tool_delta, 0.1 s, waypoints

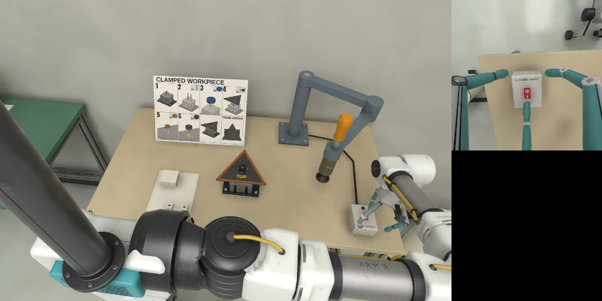R 489 908 473, 0 100 1, -77 -1 64, 80, tips 0 -46 199, 40 23 200, -40 23 200. Base. Camera 1016, -1 75 66, 100 1 0

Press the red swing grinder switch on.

R500500500500500500499t500500500i500500500m500500500 B499500500
